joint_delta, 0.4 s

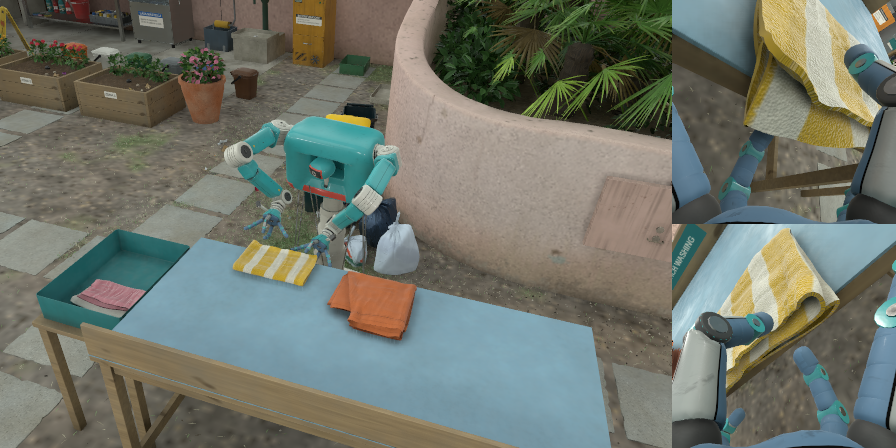R joints 97 25 -130 126 3 -98 -32, 459 -118 849, 94 12 -31, -31 -2 -95, 26, tips 0 -20 123, 92 0 112, 0 20 123, -97 0 108. L joints 87 23 -128 115 -3 -95 -38, 470 101 797, 94 -13 -32, 31 -5 95, 66, tips 0 60 123, 96 0 108, 0 -20 123, -95 0 109. Torso joints 388. Base. Camera 2036 845 2095, -78 -31 -54, -40 91 5

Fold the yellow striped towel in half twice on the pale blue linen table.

R500499500498500501500500t500500500i504500496m500500500r500500500 L505504498490501516503499t500500500m500500500r499500499
